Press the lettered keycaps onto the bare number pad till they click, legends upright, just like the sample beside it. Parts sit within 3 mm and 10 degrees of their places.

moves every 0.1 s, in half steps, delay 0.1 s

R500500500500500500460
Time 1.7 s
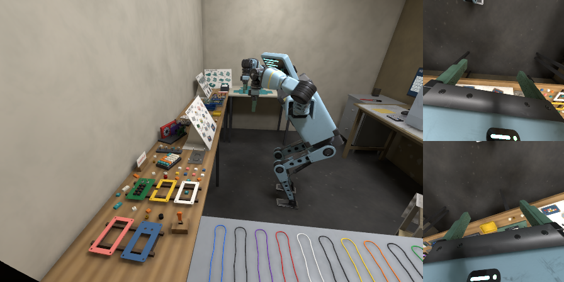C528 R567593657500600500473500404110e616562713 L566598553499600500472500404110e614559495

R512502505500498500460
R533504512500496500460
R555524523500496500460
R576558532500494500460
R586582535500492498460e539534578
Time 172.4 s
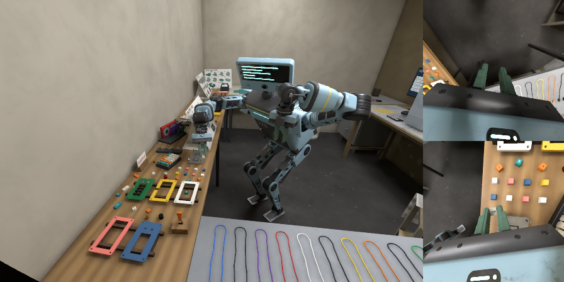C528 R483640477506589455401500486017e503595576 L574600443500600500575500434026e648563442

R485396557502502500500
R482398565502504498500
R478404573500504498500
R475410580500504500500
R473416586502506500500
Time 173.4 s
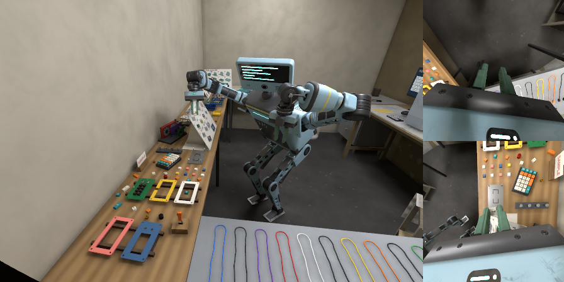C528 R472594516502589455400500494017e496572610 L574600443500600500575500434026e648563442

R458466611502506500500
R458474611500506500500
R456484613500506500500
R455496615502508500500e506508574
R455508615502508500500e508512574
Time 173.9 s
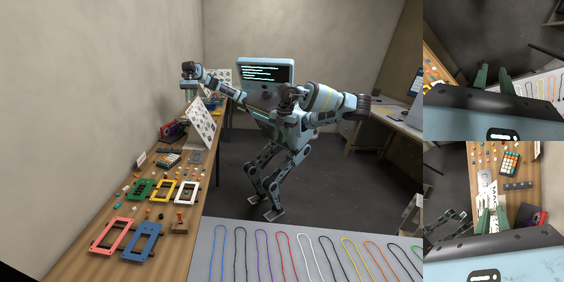C528 R459583549500589455400500500017e495572631 L574600443500600500575500434026e648563442

R456516613500506500500
R456526611500506500500
R458536609502508500500
R460546606502508500500
R460554604500506500500
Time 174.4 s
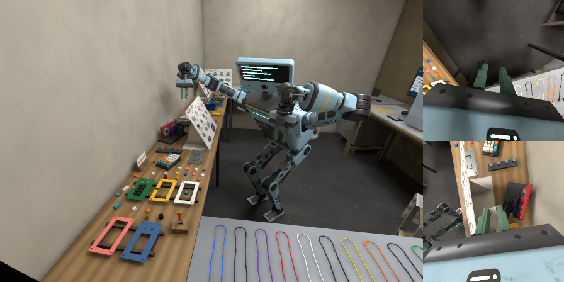C528 R447588580496589455400500507017e498578651 L574600443500600500575500434026e648563442

R462562600500506498500e517534555
R463568596500506500500e517534551
R467574592500506500500e517536547
R469580586500506500500
R473588582
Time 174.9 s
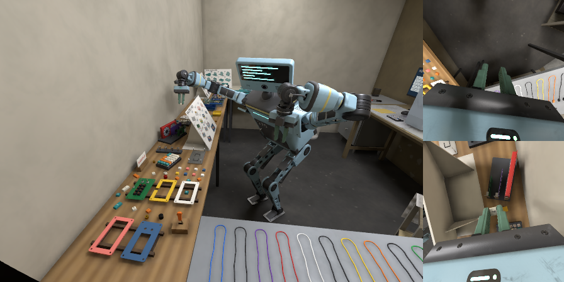C528 R436606608494589455401500513017e502588666 L574600443500600500575500434026e648563442

R474592576502504500500
R478598569
R481604561500504500500
R487598547
R492580529
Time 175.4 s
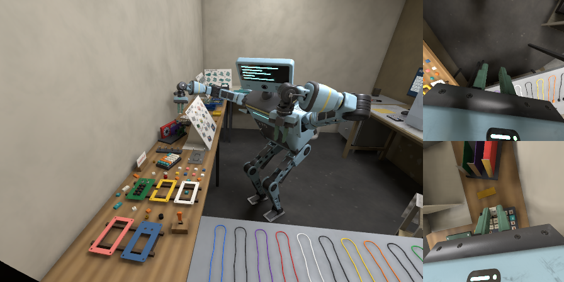C528 R430633628493589456401500517017e506599674 L574600443500600500575500434026e648563442

R495558514
R498536504
R500520500
R502510500
R500504500
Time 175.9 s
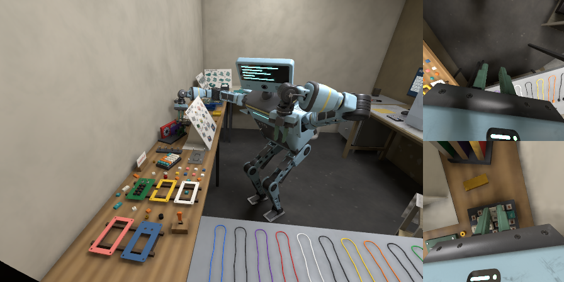C528 R428647632492589456402500518017e507603676 L574600443500600500575500434026e648563442

hold
hold
hold
R502504498
R502510496
R500516498
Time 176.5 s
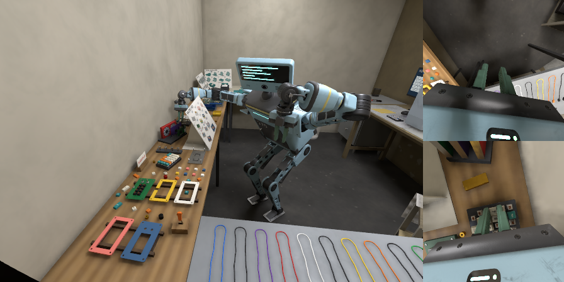C528 R428648632492589456402500517017e507604676 L574600443500600500575500434026e648563442

R500516498e504498502
R500512500e504498502
Re500498500
hold
hold
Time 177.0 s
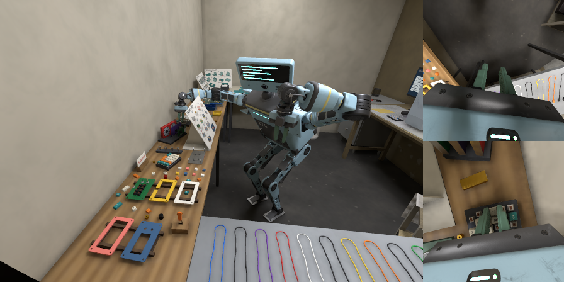C528 R428651632492589456402500518017e507604676 L574600443500600500575500434026e648563442

hold
R500500500500500500510
R500500500500500500505
hold
hold
R500492496
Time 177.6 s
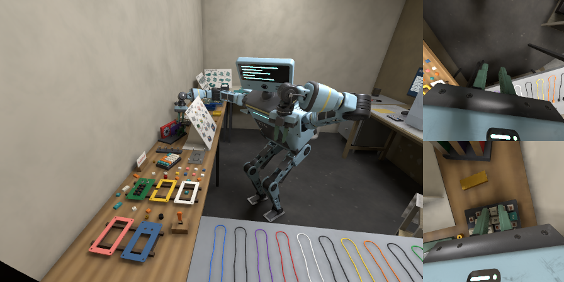C528 R428651632492589456402500518022e507604676 L574600443500600500575500434026e648563442

R499480490
R497478490
hold
hold
hold
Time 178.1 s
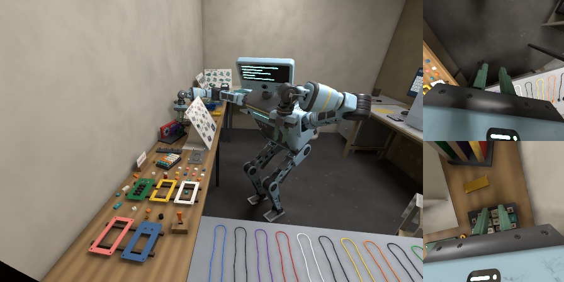C528 R428648630492589456402500518022e507603675 L574600443500600500575500434026e648563442

R502500500500500500478
hold
R500500500
hold
R500506500
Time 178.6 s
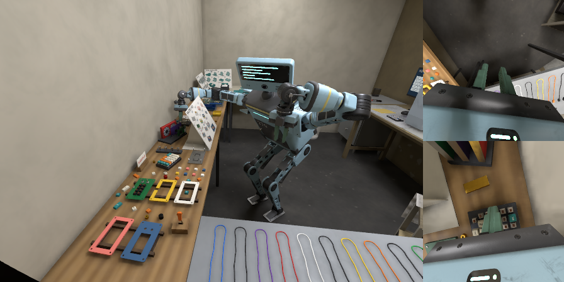C528 R428648630492589456402500518000e507603676 L574600443500600500575500434026e648563442

R500518500
R500522500
R500516500
R500510500500500500500
R500498500
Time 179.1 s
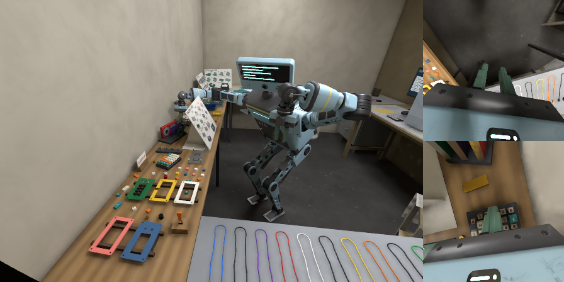C528 R428650630492589455402500518000e507603676 L574600443500600500575500434026e648563442

R500492500
hold
hold
hold
hold
R500472496500500500526
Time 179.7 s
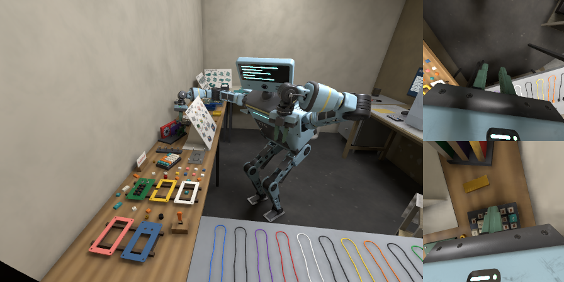C528 R428649630492589455402500518000e507603676 L574600443500600500575500434026e648563442

R500442492
R503414478502500500500
R506394462504498500500
R509388447504496500500e482456467
R515394439506494500500e480450461
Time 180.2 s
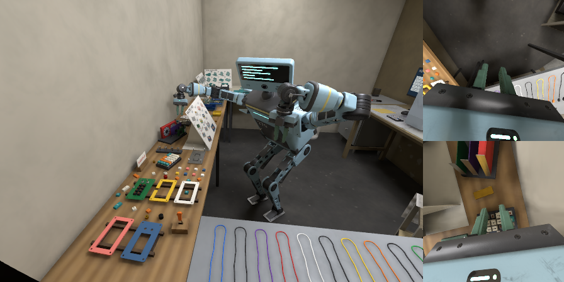C528 R429631625492590456401500517026e505598673 L574600443500600500575500434026e648563442

R520398431506492500500
R524406423506488498500
R529414416508484498500
R535420412508482500500
R539428408510478499500
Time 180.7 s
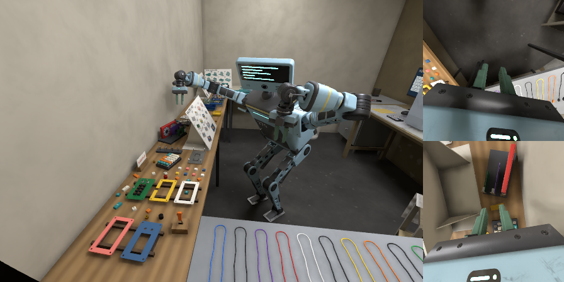C528 R435604606497592461400500507026e499585659 L574600443500600500575500434026e648563442

R544436403510474499500e488448423
R548446399512470501500
R552456399512466501500
R556468397512464503500
R558480396512460503500
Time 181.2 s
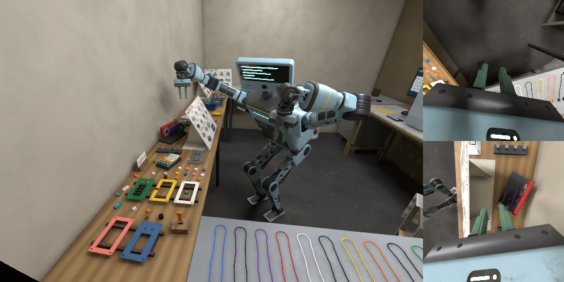C528 R448587579505596472402500481026e496573638 L574600443501600500575500434026e648563442

R558490400514458505500
R558502400514456505500
R559512404512452507500
R557522407511452509500e512490427
R557530411511450509500
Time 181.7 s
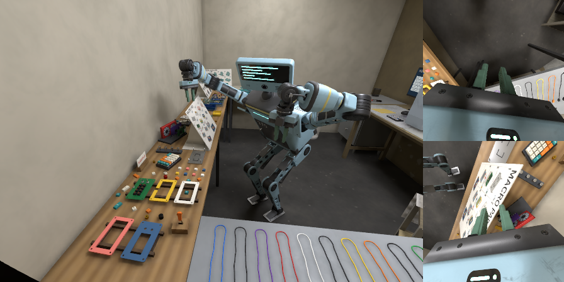C528 R464585551508599488418500443026e497568614 L574600443500600500575500434026e648563442

R555538413511448511500
R553550415511448513500
R551558419509446514500
R548564421507444514500
R544572423505444516500
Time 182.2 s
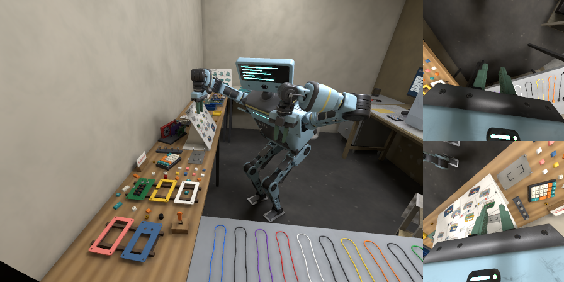C528 R480597527499600501456500410026e501569596 L574600443500600500575500434026e648563442

R540580428503444516500
R536584434501446516500
R527574446499454514500e502524474
R518560459499464510500
R510540473498476508500
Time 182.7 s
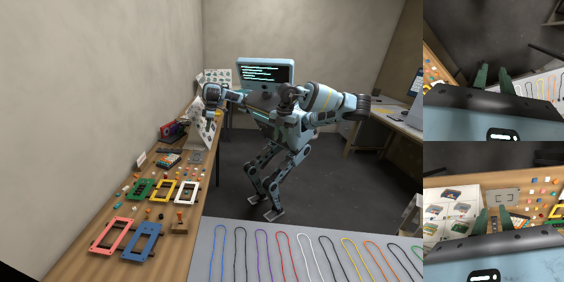C528 R490618508484599499505500400026e502577585 L574600443500600500575500434026e648563442

R505526486498486504500
R502512494
hold
hold
B501501500
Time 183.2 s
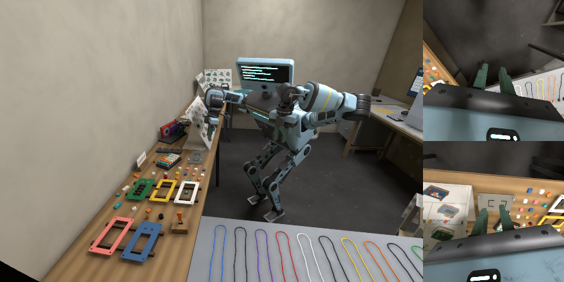C528 R491625504481598496518500402026e502580583 L574600443500600500575500434026e648563442

B504504500
B511511500
B519519500
B525525501
B529529501
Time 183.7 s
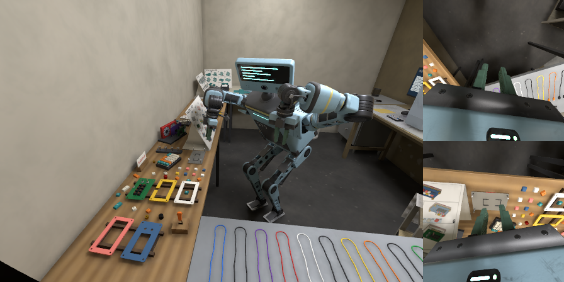C528 R489625496481598496518500402026e501580577 L571600435500600500575500434026e646563436

B531531501
B530531500
B528528500
B523523500
B517517501
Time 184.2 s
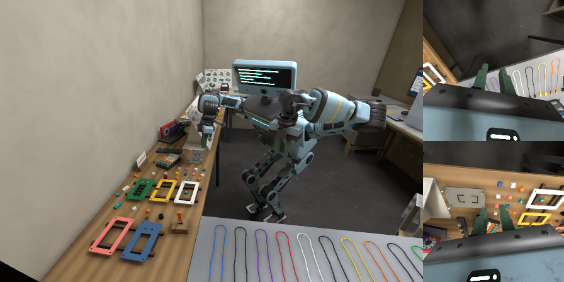C528 R483625473481598497518500402026e494580554 L565600412500600500575500434026e640563414

B509509501
hold
hold
hold
hold
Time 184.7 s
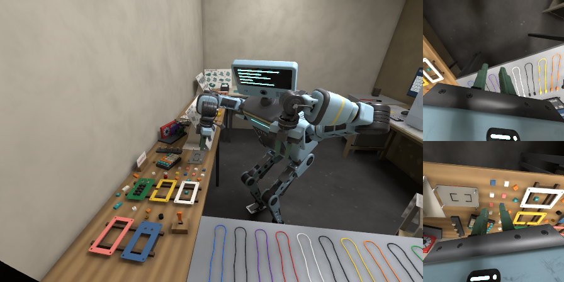C528 R482625469481598496518500402026e493580547 L564600408500600500576500434026e639563408

hold
hold
hold
R497514482498486504500
R496532460497472510500
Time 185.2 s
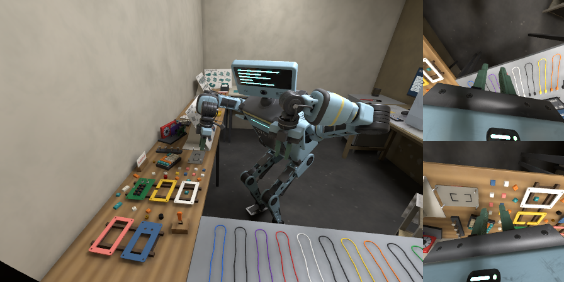C528 R482625468480598496519500402026e492580547 L564600408500600500576500435026e639563408

R495564440495458514500
R492590432493450516500
R495588440493454514500
R495572454495466510500
R496550470496478506500
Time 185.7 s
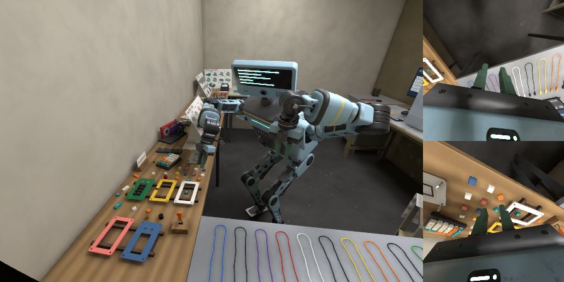C528 R480644453472594482555500417026e494590541 L564600408500600500576500435026e639563408

R497534482496488502500
R498518492
R498510498
hold
hold
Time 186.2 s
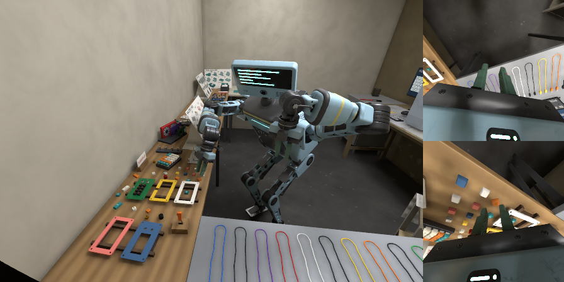C528 R479651449472594478562500421026e494596539 L564600408500600500576500435026e639563408

hold
R502518492500500502500
R501534486500502502500
R497538486
R494528492
R498518496
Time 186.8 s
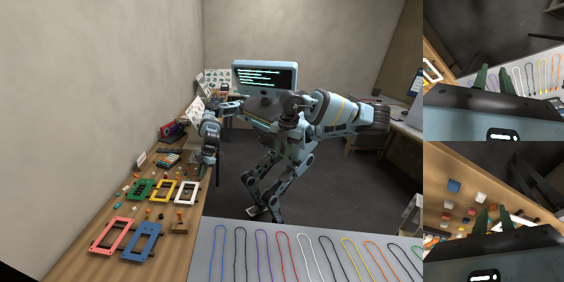C528 R479656447471593478561500421026e495599536 L564600408500600500576500435026e639563408

hold
R500504500
hold
hold
R500504500500500500474
hold
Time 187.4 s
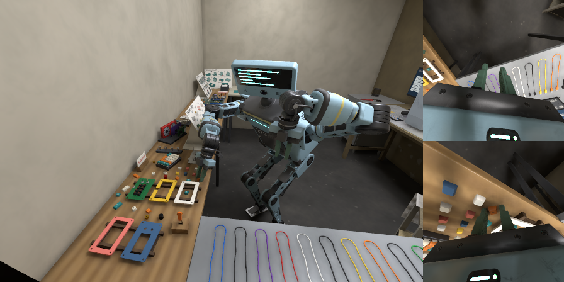C528 R479659447471593478561500421025e496600536 L564600408500600500576500435026e639563408

hold
R498506502
R500500504
R502488506
R502460506
R502428502
